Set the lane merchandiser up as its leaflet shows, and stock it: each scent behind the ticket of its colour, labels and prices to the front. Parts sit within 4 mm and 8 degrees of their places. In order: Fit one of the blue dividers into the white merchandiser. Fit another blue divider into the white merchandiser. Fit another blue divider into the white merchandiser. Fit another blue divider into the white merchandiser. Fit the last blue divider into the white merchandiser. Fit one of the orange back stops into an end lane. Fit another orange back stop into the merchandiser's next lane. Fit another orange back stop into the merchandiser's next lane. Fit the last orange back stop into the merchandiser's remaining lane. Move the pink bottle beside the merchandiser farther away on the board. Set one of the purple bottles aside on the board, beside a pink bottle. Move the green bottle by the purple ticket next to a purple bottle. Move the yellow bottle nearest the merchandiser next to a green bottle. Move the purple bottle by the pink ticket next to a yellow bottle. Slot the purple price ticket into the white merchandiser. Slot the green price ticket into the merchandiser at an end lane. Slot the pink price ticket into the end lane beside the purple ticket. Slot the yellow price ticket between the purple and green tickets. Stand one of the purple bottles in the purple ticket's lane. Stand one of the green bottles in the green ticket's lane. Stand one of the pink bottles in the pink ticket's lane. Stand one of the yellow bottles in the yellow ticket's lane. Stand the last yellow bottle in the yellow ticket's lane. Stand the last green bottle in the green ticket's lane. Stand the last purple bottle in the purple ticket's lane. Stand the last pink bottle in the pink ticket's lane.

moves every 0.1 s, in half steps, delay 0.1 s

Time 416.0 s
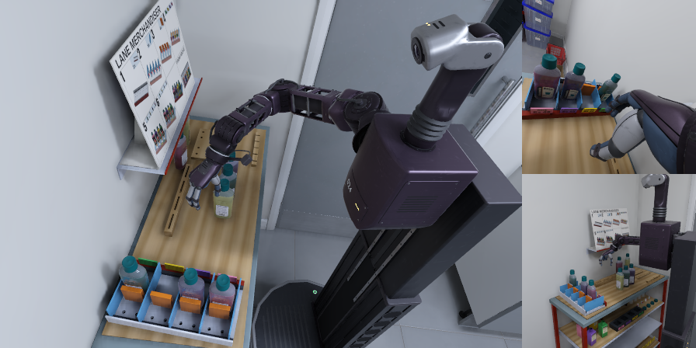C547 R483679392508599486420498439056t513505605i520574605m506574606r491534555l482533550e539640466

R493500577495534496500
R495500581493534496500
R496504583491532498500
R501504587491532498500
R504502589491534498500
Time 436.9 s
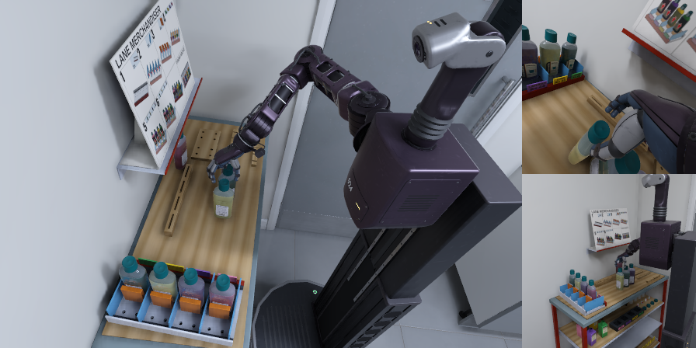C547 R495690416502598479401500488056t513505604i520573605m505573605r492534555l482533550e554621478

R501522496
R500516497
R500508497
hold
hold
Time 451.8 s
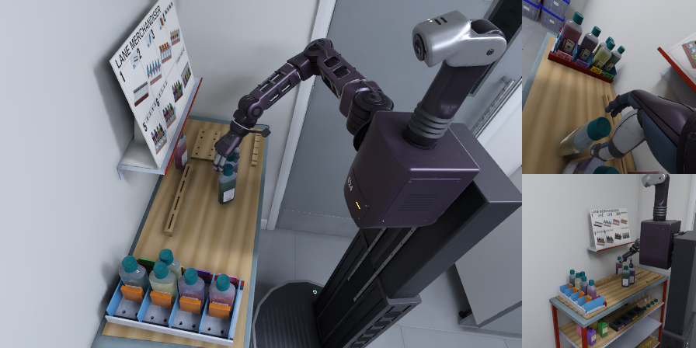C547 R496692433500600500432500427056t512505604i520573605m506574605r491534555l482533550e560616480

R501516496
hold
R501502496
hold
hold
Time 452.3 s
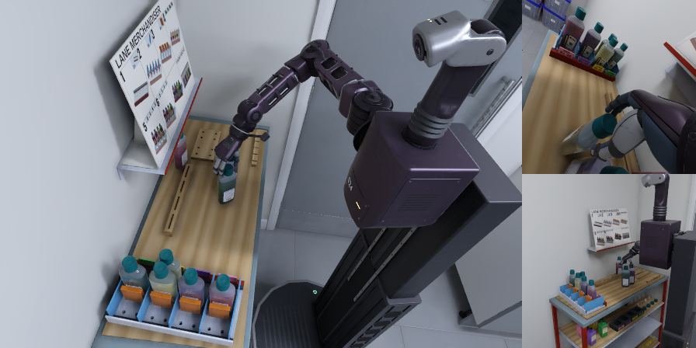C547 R497695433500600500432500427056t512505604i520573605m506574605r491534555l482533550e559616480

hold
hold
R500498497
R498498496
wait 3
R501500493t500506500i500495500m500495500
hold
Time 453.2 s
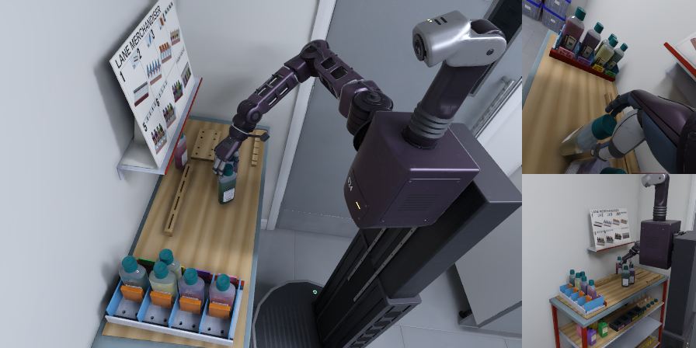C547 R496695432500600500432500427054t513506604i520573605m506573605r491534555l482533550e559616480

R501500493i500495500m500495500
Rt500505500i500495500m500495500
Rt500504500i500495500m500495500
Rt500504500i500495500m500495500
Rt500504500i500495500m500495500
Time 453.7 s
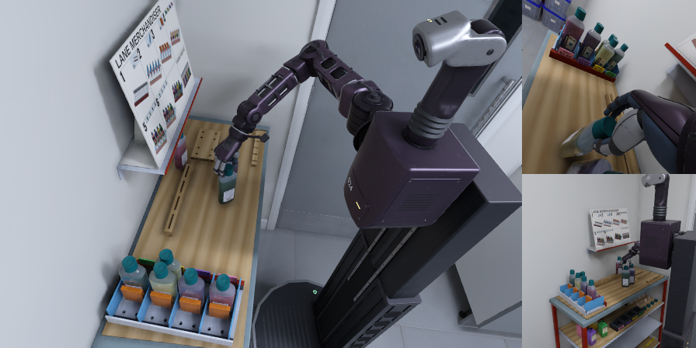C547 R496695432500600500432500427038t513514604i520564605m506565605r491534555l482533550e558616480

Rt500504500i500495500m500495500
Rt500504500i500495500m500495500
Rt500499500i500495500m500495500
Ri500495500m500495500
Ri500494500m500501500
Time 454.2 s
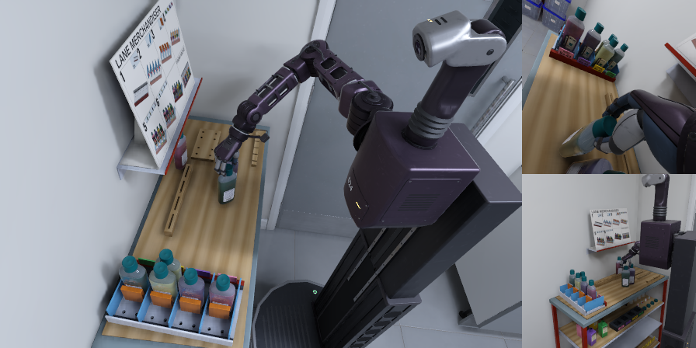C547 R496695432500600500432500427031t513514605i520557606m506558605r491534555l482533550e558616480

Rt500503500i500499500m500499500
Rt501510499i499498499m500497499r500500499l500500499
Rt501516497i499496498m499493498r500500497l500500498
Rt501512498m500495498l501500498
R501496498t501512498i499493499m500494498l501500498
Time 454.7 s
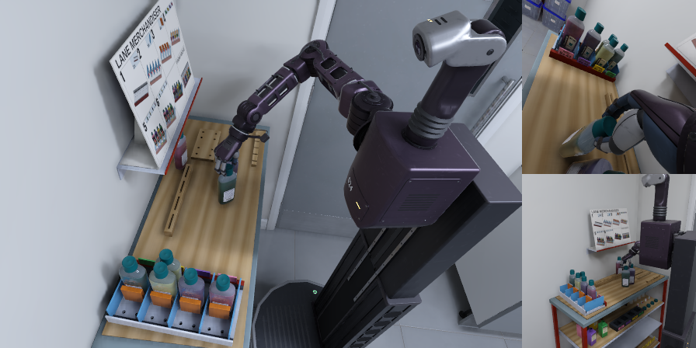C547 R496695432500600500432500427028t513517604i520557605m505558605r491534553l482533548e558616480

R500494497r500500498l501501498
R501490496r500500498l500500498
R501488496t501513498i499493498m499493498r500500498l500500498
R499482492r500500498l500500498
R497476485502502501500t501515497i499493498r500500498
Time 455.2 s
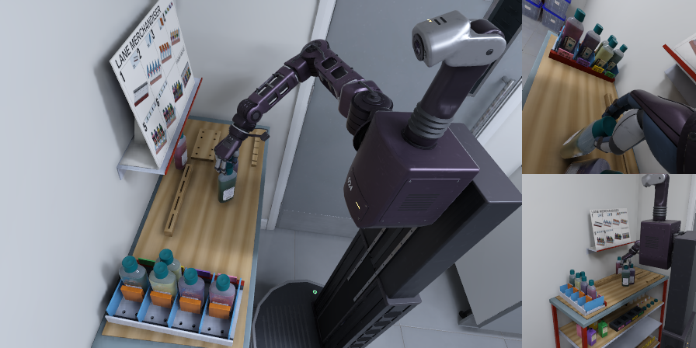C547 R496693431500600500432500427028t513516605i520556606m505557605r492534550l482533545e559616480

R491474470502504501500t501516497i499492498m500493498r500501498l500501498
R486478454500506500500t501517496r500501498
R479480441500506500500m500493497
R474480434500508500500r500501499l500501499
R472478427500510500500e443498478
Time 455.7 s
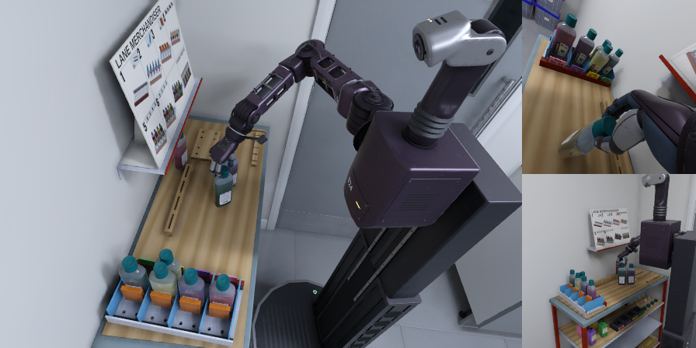C547 R492687420500600500428500431027t513517605i520556606m505557605r492535548l482534543e552616478

R473476420500510500500e435494472
R471476419500510500500e434500466
R472478417500510500500t500516496r500501499e435504462
R471478419500510500500e435502456
R470476420499510502500e436498452
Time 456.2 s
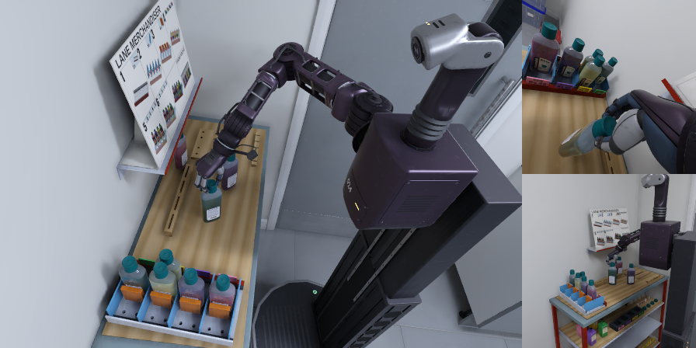C547 R483682399500600500422501438027t512517604i520556606m505557605r492536547l482535543e534616468

R467476421499510502500e438500449
R464474424500512500500
R461474428500516500500
R454476433500518500500
R446478440500522500500
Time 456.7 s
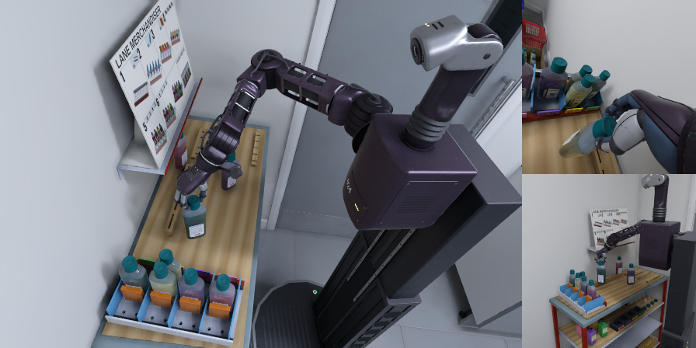C547 R473676379501600500414501448027t512517604i520556606m505557605r492536547l482535543e517616452

R438478443499524502500
R432482454500526503500t502515497
R424486466502528501500e465492432
R422490472502528501500e471494435
R422492472500528503500e474502431
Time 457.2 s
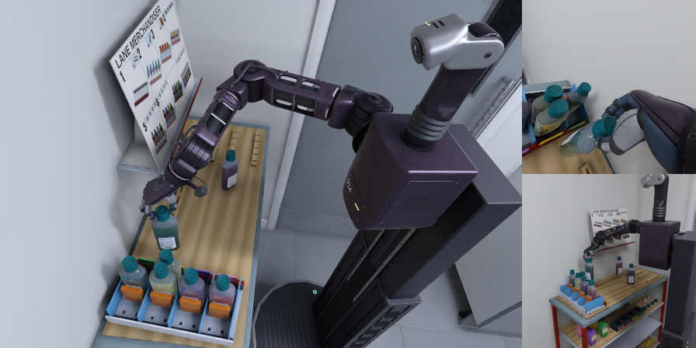C547 R453672368501600500404501470027t512517604i520556606m505557605r492536547l482535543e507615434

R440496463499526502500e476506428
R464496452500522503500e481504429
R482500449500518503500e487504437
R490504455502514501500
R494512469502510501500
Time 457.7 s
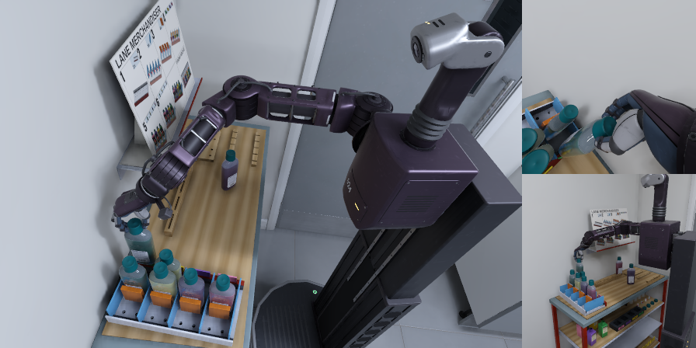C547 R443672357501600500401501489027t512517604i520556606m505557605r492536547l482535543e503616416

R500522482
R501530493499502502500
R503532497
R504532498
R504530498
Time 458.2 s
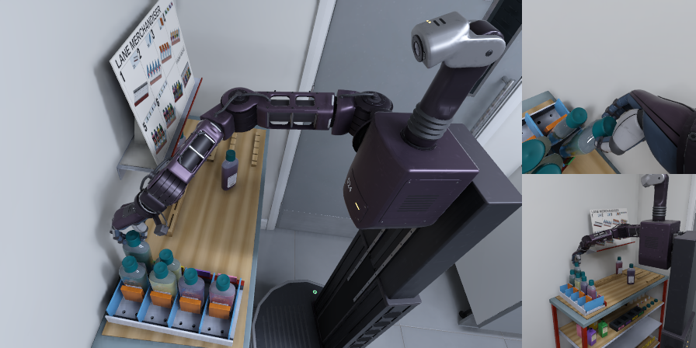C547 R442680354500600499400500492027t512517604i520556606m505557605r492536547l482535543e503621412

R504524498
R503516497
R501506498
hold
hold
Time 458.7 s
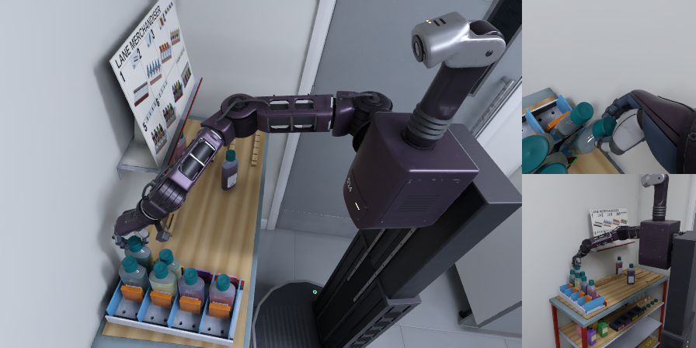C547 R442685354500600499400500492027t512517604i520556606m505557605r492536547l482535543e503624412

R504498498
hold
R503498497
R502498494i499491497
R502500491
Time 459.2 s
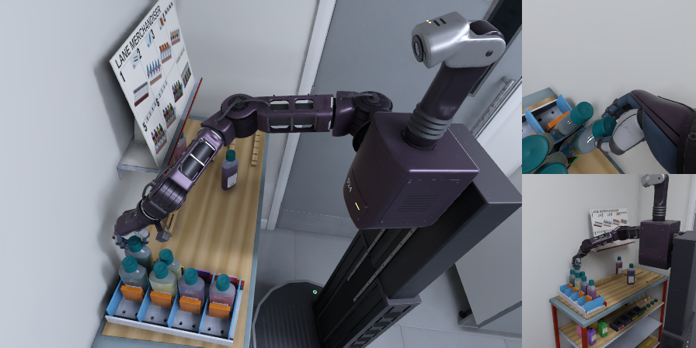C547 R442685354500600499400500492027t512517604i520556606m505557605r492536547l482535543e503624411

R502502491
R502504494
R504506495
R503510497
R503510497
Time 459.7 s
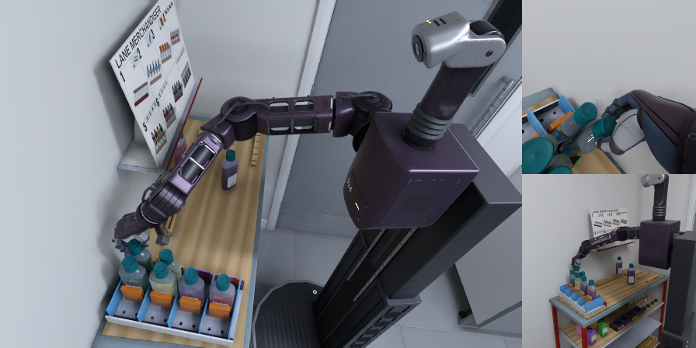C547 R442687353500600499400500492027t512517604i520556605m505557605r492536547l482535543e503626410

R501510498
R501510498
R503508497
R504506498
R504502498e497496497
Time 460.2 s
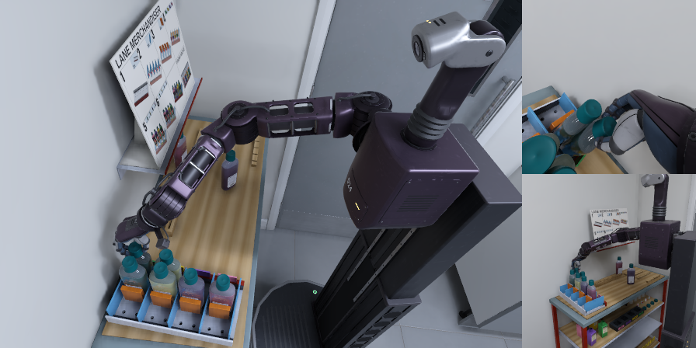C547 R442690353500600499400500492027t512517604i520556605m505557605r492536547l482535543e503628409

R504500498
hold
hold
R501498498
hold
